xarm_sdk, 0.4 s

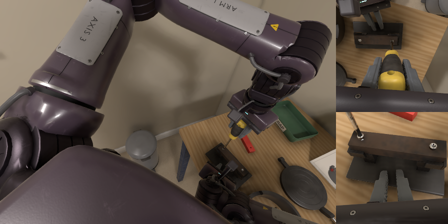R 386 -14 884, 73 -6 -68, -8 -100 0, 13. L 438 18 1082, 0 1 -100, 39 92 0, 33. Base. Camera 111 44 1507, 48 35 -81, 60 -80 0
right.set_servo_cartesian([385.6, -14.4, 884.4, -179.6, -46.8, -5.2])
right.set_gripper_position(103)
left.set_servo_cartesian([437.9, 17.7, 1081.8, 179.7, -0.1, 157.0])
left.set_gripper_position(253)
base.move(0.0, 0.0, 0.0)

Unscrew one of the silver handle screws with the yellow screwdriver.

right.set_servo_cartesian([385.4, -16.2, 876.1, -179.9, -45.9, -4.9])
left.set_servo_cartesian([438.4, 18.6, 1087.2, 179.9, 0.1, 124.8])
left.set_gripper_position(2)
base.move(0.0, 0.1, 0.0)
